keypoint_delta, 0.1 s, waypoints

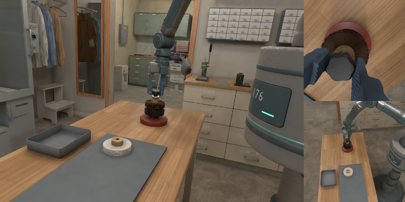R 56 231 1000, 1 100 0, 98 0 18, 40. Base. Camera 1202, 2 26 96, 100 -7 0

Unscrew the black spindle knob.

R500499502511501495486501509 B500500500
